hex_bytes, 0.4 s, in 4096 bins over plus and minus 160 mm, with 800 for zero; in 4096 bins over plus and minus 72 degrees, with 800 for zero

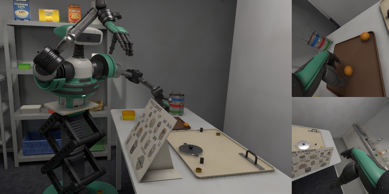R -111 37 1091, 0 100 0, 82 0 -57, 96, tips 15 -12 123, 21 106 124, 4 106 125, -13 107 122, -28 104 102. L 138 493 1641, -13 98 12, -67 0 -74, 33, tips 15 -14 125, 15 -81 125, 6 -43 74, -10 -40 66, -21 -39 60. Base. Camera 1312, 1 21 98, 100 -3 0

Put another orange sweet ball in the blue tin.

8008008008008008000008008008008008008008008008008008008008008008008477FD96F800800800BD98027B2800800857800800800800800800800800800800800800800
